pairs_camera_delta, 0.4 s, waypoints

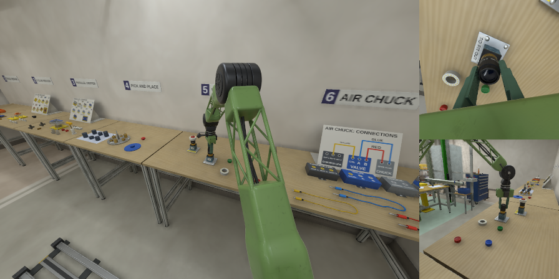R 5 86 1021, 0 89 46, -28 -44 85, 39. Base. Camera 639, 0 -89 -46

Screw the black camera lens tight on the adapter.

position x=+0 y=+0 z=+0 rotation rx=+0.0 ry=+32.7 rz=+17.1 grip=-6 | base forward=+0 left=+0 turn_left=+0.0
